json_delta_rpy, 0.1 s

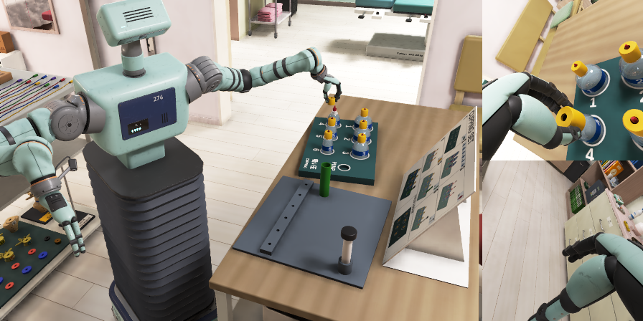R 428 -365 232, 0 0 -100, 100 0 0, 81, tips 13 -10 103, 18 89 104, 3 90 105. L 174 720 159, 1 1 -100, -20 -98 -1, 21, tips 12 -23 104, 20 -56 105, 5 -56 105. Base. Camera 1306 -507 925, -69 48 -53, 59 81 -3

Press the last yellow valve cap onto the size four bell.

{"left": {"position": {"x": -6.9, "y": 9.3, "z": -2.5}, "rotation": {"roll": 0.1, "pitch": -0.1, "yaw": 0.6}, "grip": 0.08}}
